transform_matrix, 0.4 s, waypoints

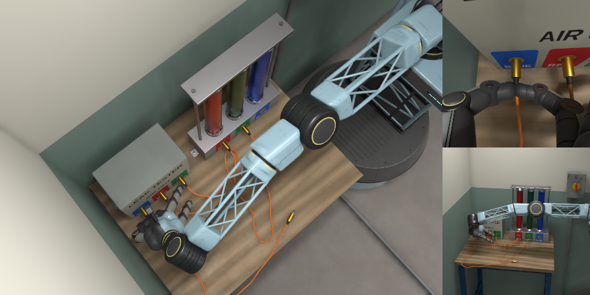R 1031 -167 45, 7 -63 -77, -99 6 -14, 0, tips 0 -12 157, 30 125 157, 0 6 159, -30 126 156. Base. Camera 994 125 1448, -19 -22 -96, -75 66 0
matrix: -0.130 -0.989 0.069 1.031 -0.776 0.058 -0.628 -0.167 0.617 -0.135 -0.775 0.045; gripper: 0.000; thumb: 0.000 -0.012 0.157; index: 0.030 0.125 0.157; middle: 0.000 0.006 0.159; ring: -0.030 0.126 0.156
base: 0.000 0.000 0.000

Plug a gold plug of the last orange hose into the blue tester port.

matrix: -0.127 -0.989 0.071 1.031 -0.775 0.054 -0.630 -0.163 0.619 -0.135 -0.774 0.047; gripper: 0.019; thumb: 0.000 -0.024 0.158; index: 0.030 0.125 0.156; middle: 0.000 0.024 0.160; ring: -0.030 0.124 0.158
base: 0.000 0.000 0.002
